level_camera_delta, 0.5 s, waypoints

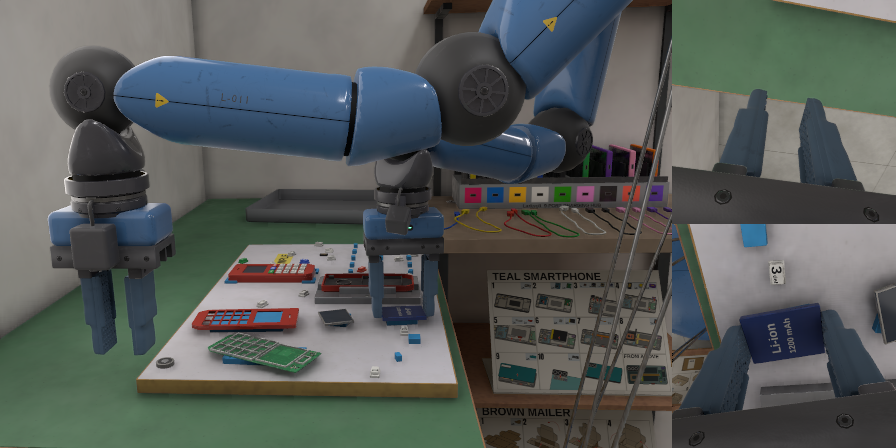R 78 283 758, 0 100 0, -100 0 -3, 55. L -203 227 543, 0 100 0, 99 0 -10, 27. Base. Camera 322, -1 22 97, 100 3 0

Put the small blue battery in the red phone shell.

R500483503500493500495 L501505525500485500500 B500500500
